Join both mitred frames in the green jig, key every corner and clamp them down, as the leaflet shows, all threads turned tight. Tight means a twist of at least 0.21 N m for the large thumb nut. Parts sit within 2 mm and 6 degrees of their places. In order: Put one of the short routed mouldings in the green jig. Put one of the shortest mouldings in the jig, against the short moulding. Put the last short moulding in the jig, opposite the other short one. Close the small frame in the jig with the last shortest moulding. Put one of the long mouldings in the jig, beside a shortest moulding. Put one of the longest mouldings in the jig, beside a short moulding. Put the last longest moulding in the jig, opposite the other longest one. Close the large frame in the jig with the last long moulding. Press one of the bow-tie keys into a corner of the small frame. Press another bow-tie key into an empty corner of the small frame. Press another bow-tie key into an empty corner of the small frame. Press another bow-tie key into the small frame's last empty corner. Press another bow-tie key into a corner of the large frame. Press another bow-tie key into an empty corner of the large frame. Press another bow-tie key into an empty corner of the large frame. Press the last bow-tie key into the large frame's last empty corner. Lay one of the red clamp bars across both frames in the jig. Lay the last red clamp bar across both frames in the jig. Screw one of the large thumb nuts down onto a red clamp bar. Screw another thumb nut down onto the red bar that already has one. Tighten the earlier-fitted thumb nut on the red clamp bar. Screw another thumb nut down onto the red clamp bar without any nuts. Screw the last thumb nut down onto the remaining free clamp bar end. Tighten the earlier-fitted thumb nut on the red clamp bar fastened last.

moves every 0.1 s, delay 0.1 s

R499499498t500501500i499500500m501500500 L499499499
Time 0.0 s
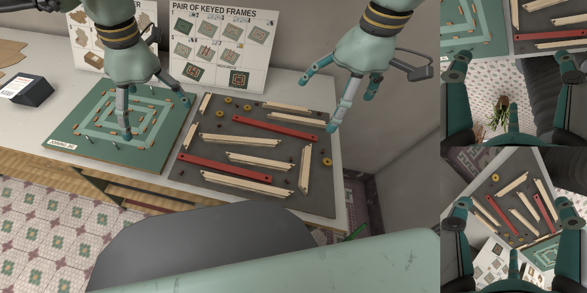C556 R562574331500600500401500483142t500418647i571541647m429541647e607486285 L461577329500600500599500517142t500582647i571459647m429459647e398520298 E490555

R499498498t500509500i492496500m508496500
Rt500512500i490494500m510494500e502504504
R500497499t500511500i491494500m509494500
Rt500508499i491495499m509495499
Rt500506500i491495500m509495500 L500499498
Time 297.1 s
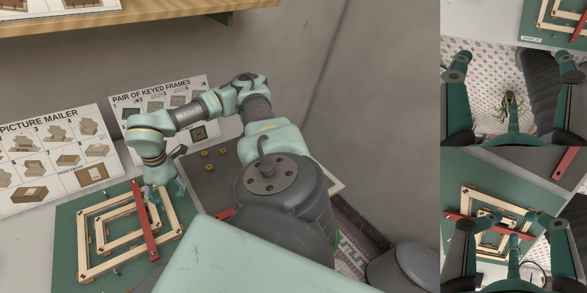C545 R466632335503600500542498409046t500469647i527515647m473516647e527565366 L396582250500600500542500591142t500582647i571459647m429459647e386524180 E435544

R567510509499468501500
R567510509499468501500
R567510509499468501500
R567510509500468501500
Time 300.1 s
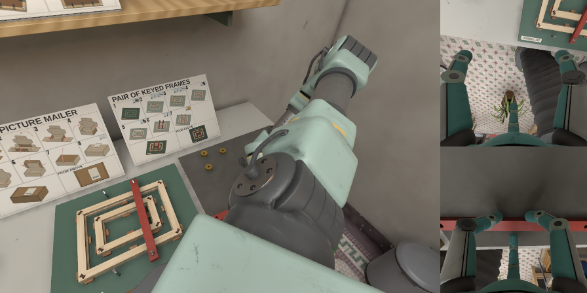C545 R528661346500600500600500492046t500469647i527515647m473516647e566543355 L395582250500600500542500591142t500582647i571459647m429459647e386524180 E435544

hold
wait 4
R501499499
hold
hold
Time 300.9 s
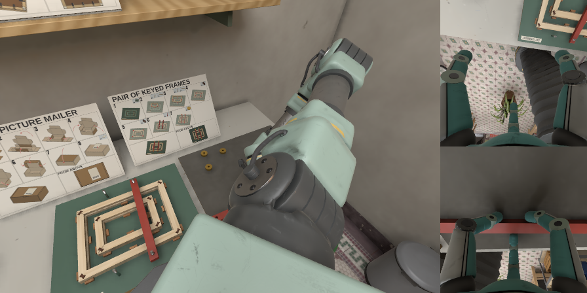C545 R528662346500600500600500492046t500469647i527515647m473516647e565544355 L395582250500600500542500591142t500582647i571459647m429459647e386524180 E435544

hold
Rt500506500i494497500m508495500
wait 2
Rm505497499
Rt500502500m507495498
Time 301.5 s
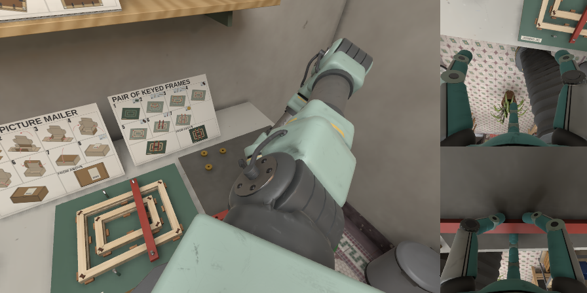C545 R528662346500600500600500492034t500474647i522512647m479512647e565544355 L395582250500600500542500591142t500582647i571459647m429459647e386524180 E435544

Rt500503499i498499499m510494497
Rt500504499i497499499m512492496
Rt500505498i496500498m513491494
Rt500506498i495500498m514491493
Ri494501498m515491492
hold
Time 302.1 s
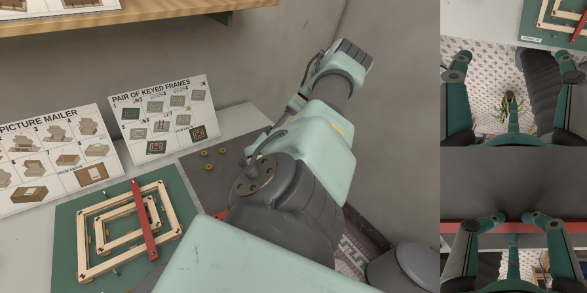C545 R528662346500600500600500492032t500475647i522511646m481511647e565544355 L395582250500600500542500591142t500582647i571459647m429459647e386524180 E435544

hold
Rt500501499i498501500m501499499
R501496499i497502501m501498499
R501485499i496503501m502496498
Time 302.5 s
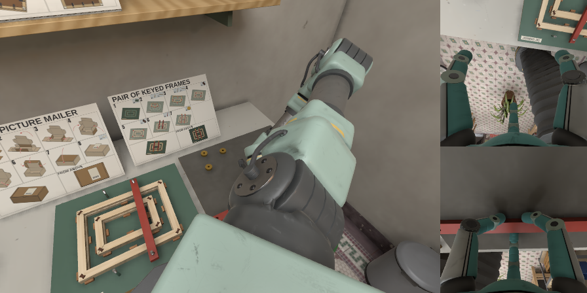C545 R528662346500600500600500492034t500475646i523512647m480512648e565544355 L395582250500600500542500591142t500582647i571459647m429459647e386524180 E435544

R500472499t500502500i495503500m505494497
R500458498t500503500m508493496
R496450498500501500500i496501498m511492495
R483452499500506500500
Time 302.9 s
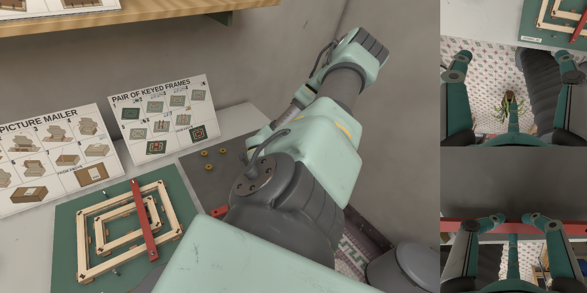C545 R528650346500600500600500492033t500475647i520513647m479511647e570535350 L395582250500600500542500591142t500582647i571459647m429459647e386524180 E435544

R466459499500511500500
R450473500500517500500
R440484501500520500500
R434493501500523500500
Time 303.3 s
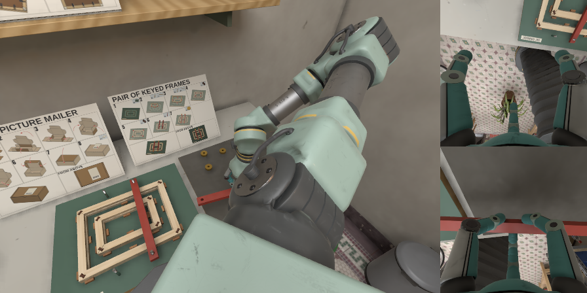C545 R513639346500600500597500475033t500475647i521513647m479511647e568536353 L395582250500600500542500591142t500582647i571459647m429459647e386524181 E435544

R432496501500523500500
R431498499500524500500
R432498498500524500500
R433498495501524500500
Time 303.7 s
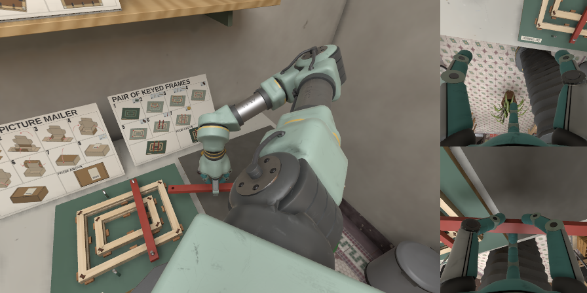C545 R490639347500600500586500449033t500475647i521513647m479511647e553552361 L396582250500600500542500591142t500582647i571459647m429459647e386524180 E435544

R434498493501524500500
R436498489501524501500e437535511
R437498487500524501500
R439498484500523501500
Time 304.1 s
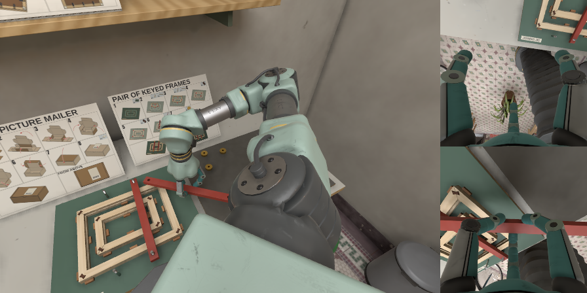C545 R468639344500600500568500427033t500475647i520513647m479511647e533564366 L396582250500600500542500591142t500582647i571459647m429459647e386524180 E435544

R441498481500523500500
R443499477501523500500
R444498474501524500500
R446498471501524501500
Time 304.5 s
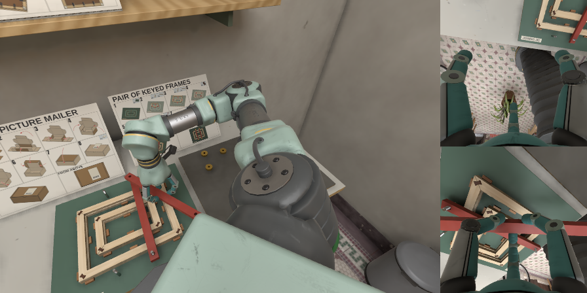C545 R448639337501600500546500411033t500475647i520513647m479511647e512573365 L396582250500600500542500591142t500582647i571459647m429459647e386524180 E435544

R447498469500524501500
R448499468500523501500
R449500468500523501500
R451503468500523500500
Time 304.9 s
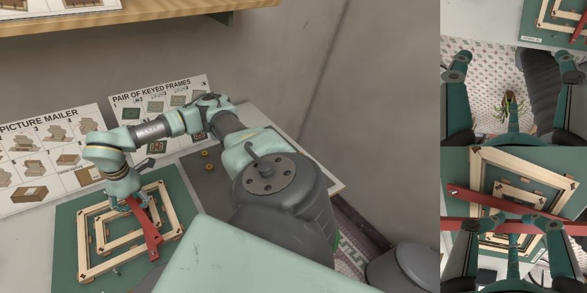C545 R430639327500600500519500402033t500475647i520513647m479511647e493579359 L396582250500600500542500591142t500582647i571459647m429459647e386524180 E435544

R455506471501521500500
R466510477501516500500
R478512485500510501500e476509484
R490511492500505501500e488504492
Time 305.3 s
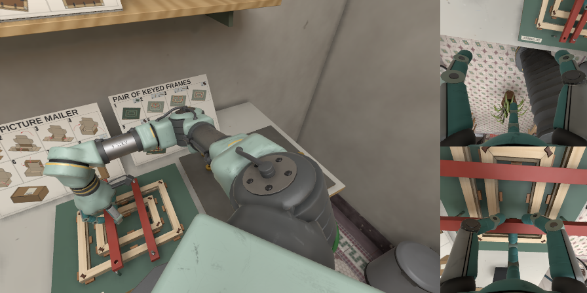C545 R417643320501600501498501400033t500475647i520513647m479511647e480584352 L396582250500600500542500591142t500582647i571459647m429459647e387524180 E435544

R496506496500503501500e493499497
hold
hold
hold
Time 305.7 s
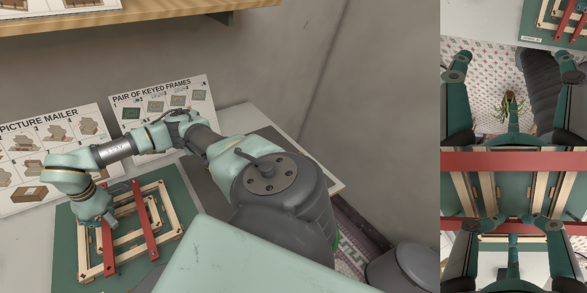C545 R416644319500600501496501400033t500475647i520513647m479511647e478583351 L396581250500600500542500591142t500582647i571459647m429459647e387524180 E435544

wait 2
R501501499501498500500
R501503500501496499500
R501503500501496499500
R500501500
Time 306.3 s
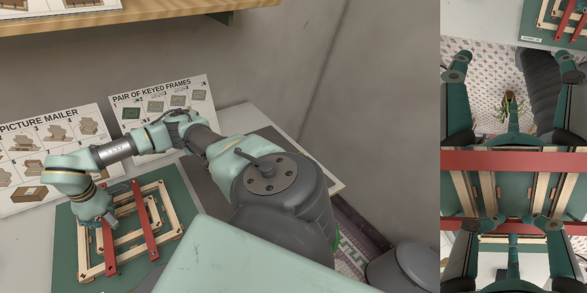C545 R416645319501600501499501400033t500475647i520513647m479511647e478583351 L396582250500600500542500591142t500582647i571459647m429459647e387524180 E435544

R500500499501499500500
hold
hold
hold
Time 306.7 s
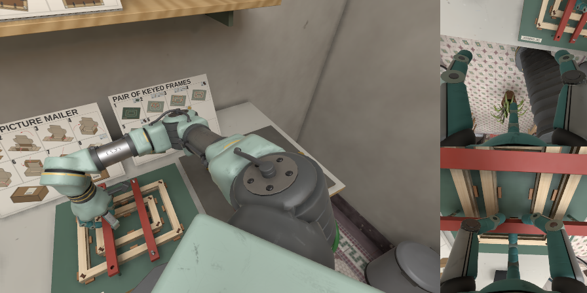C545 R416646319501600502500502400033t500475647i520513647m479511647e477583351 L396582250500600500542500591142t500582647i571459647m429459647e387524180 E435544

R501498499
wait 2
R501499499500501501500
R502499499500502502500
R502500499
R501500499
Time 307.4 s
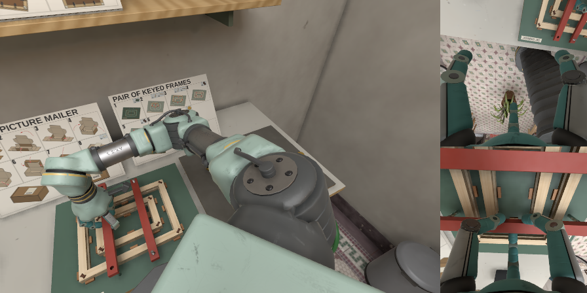C545 R416646319499600502498502400033t500475647i520513647m479511647e478584351 L396582250500600500542500591142t500582647i571459647m429459647e387524180 E435544

R501501499
R500501499
R501501499500499500500
R501501499
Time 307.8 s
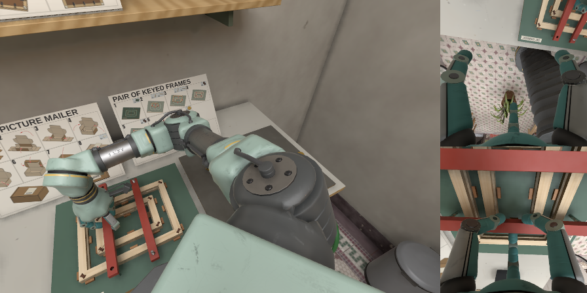C545 R416647319499600502498502400033t500475647i520513647m479511647e478584351 L396582250500600500542500591142t500582647i571459647m429459647e387524180 E435544

hold
R501501499500501500500
hold
R501501499500500500500
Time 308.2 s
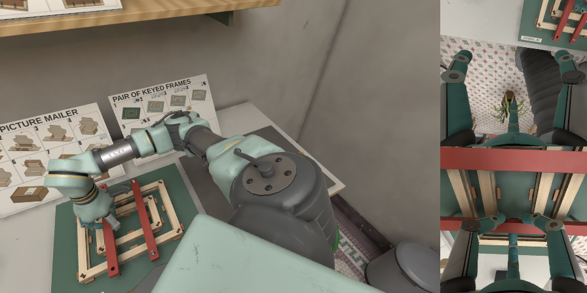C545 R416648319499600502498502400033t500475647i521513647m479511647e478585351 L396582250500600500542500591142t500582647i571459647m429459647e387524180 E435544

hold
hold
hold
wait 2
R501504499
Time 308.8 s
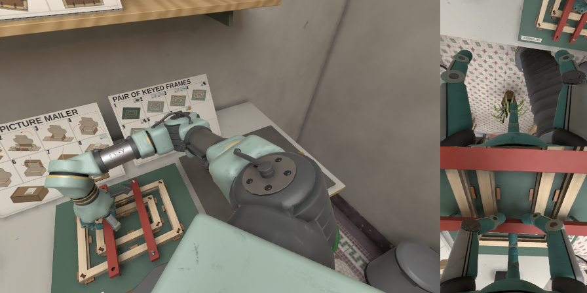C545 R416648319499600502499502400033t500475647i521513647m479511647e478585351 L396582250500600500542500591142t500582647i571459647m429459647e387524180 E435544

R501510499
R501514499
R501513499
R501509499
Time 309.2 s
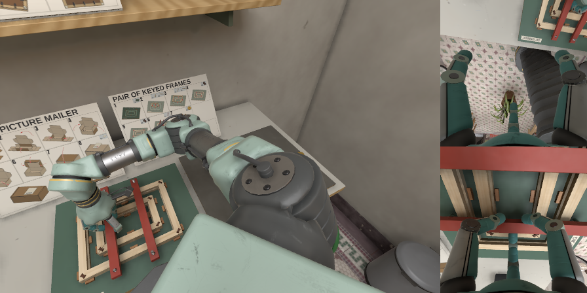C545 R416652319499600502499502400033t500475647i521513647m479511647e479587350 L396582250500600500542500591142t500582647i571459647m429459647e387524180 E435544

R501505499
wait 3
R501500499
hold
R501501499
hold
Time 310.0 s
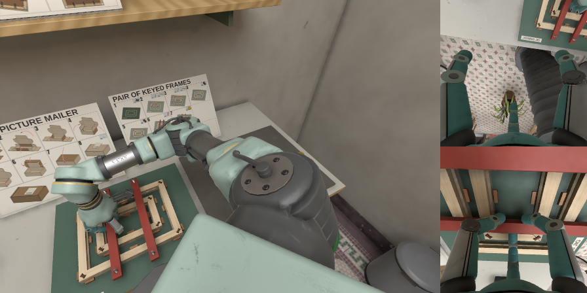C545 R416654319499600502499502400032t500475647i520512646m479510647e479588350 L396582250500600500542500591142t500582647i571459647m429459647e386524180 E435544

hold
Rt500501499i502500501m505500499
Ri503500501m508500499
Rt500502498m510500498
Rt500503498m513498497
Ri499500500m514496496
Rt500504500m515493494
hold
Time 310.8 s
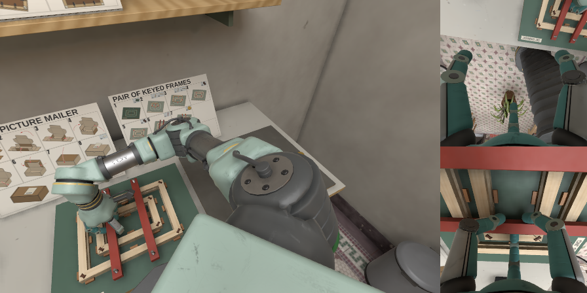C545 R416654319499600502498502400033t500475647i522512647m480513648e479588349 L396582250500600500542500591142t500582647i571459647m429459647e387524180 E435544

Rt500501500m501499499
Rt500500499i501500500m500501500
Rt500498499i502501500m499501500
Rt500497499i503502500m499502500
Rt500496500i504503500m498502500
Ri504502500m498502500
Rt500498500
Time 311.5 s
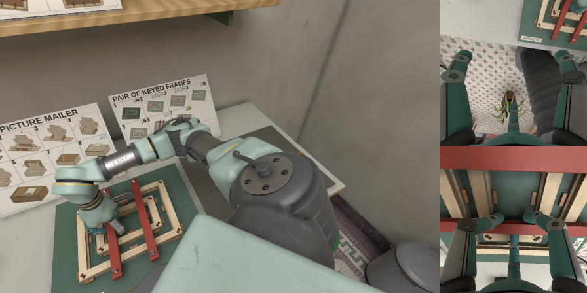C545 R416655319499600502499502400041t500471646i526514647m478515648e479589349 L396582250500600500542500591142t500582647i571459647m429459647e387524180 E435544

Rt500501500m498501500
R501492500500499501500
R503480501m498501500
R510470508500494500500m496501499
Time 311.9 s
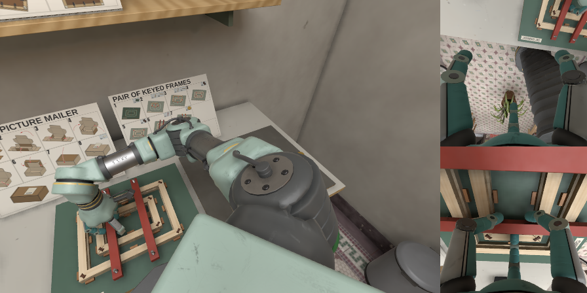C545 R416653319499600502499502400043t500472646i528515647m476516648e480587350 L396582250500600500542500591142t500582647i571459647m429459647e387524180 E435544

R522467519500487500500t500499501i499500500
R535473531500479499500m498500499
R545484539500473499500i499500499m500499499
R550492544500470499500t500499500i499500499
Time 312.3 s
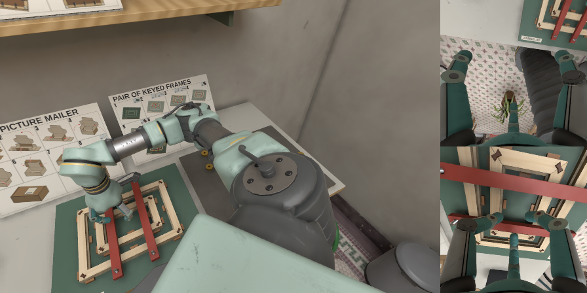C545 R426643328499600502520502402045t500471647i527515647m474516647e490579358 L396582250500600500542500591142t500582647i571459647m429459647e387524180 E435544

R552497545500469499500
R552498546500468499500
R551499545500468499500
R551499545500468499500
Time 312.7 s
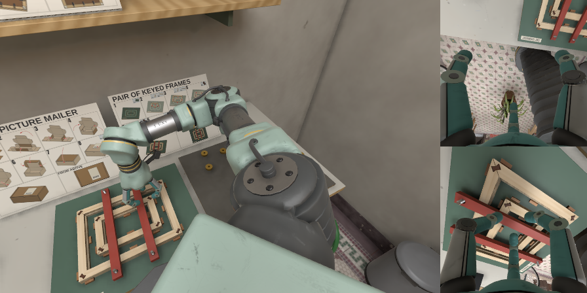C545 R443643344499600501554502416044t500470647i526515646m474515646e509572365 L396581250500600500542500591142t500582647i571459647m429459647e386524180 E435544

R552499545500469499500
R552498545500469500500
R552498545500468500500
R551498545500468500500
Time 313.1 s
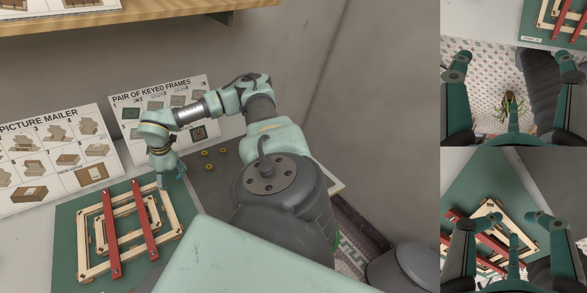C545 R460643359499600501581501441044t500470647i526515646m474515646e528565366 L396582250500600500542500591142t500582647i571459647m429459647e386524180 E435544

R551499545500468499500
R550500544500469499500
R549502543500469500500
R545507539500472500500
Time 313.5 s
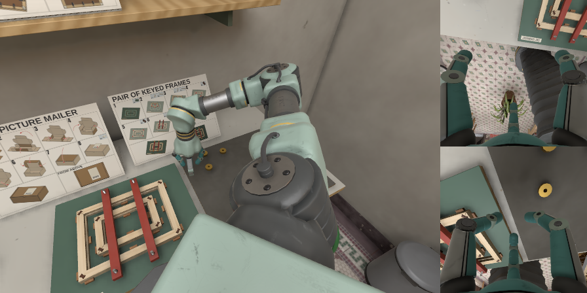C545 R477644375500600500597500475044t500470647i526515646m474515646e542558365 L396582250500600500542500591142t500582647i571459647m429459647e386524180 E435544

R538515533500476500500
R528520523500483500500
R516522514500490500500
R508518506
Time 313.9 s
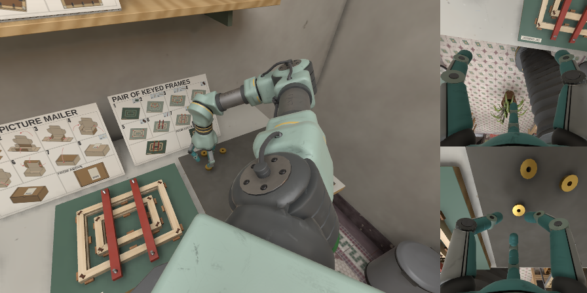C545 R487650385500600499600500497044t500470647i526515646m474515646e546557363 L396581250500600500542500591142t500582647i571459647m429459647e386524180 E435544

R503512501501498500500
hold
hold
hold
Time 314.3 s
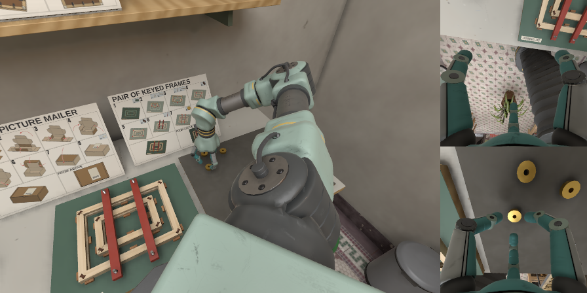C545 R488653385500600500600500499044t500470647i526515646m474515646e546558364 L396582250500600500542500591142t500582647i571459647m429459647e386524180 E435544

hold
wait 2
R501505499t500502499i497499499m502498499
R501512499500500499500t500509497i489494496m511493496
R502517498t500503499i497498499m503498499
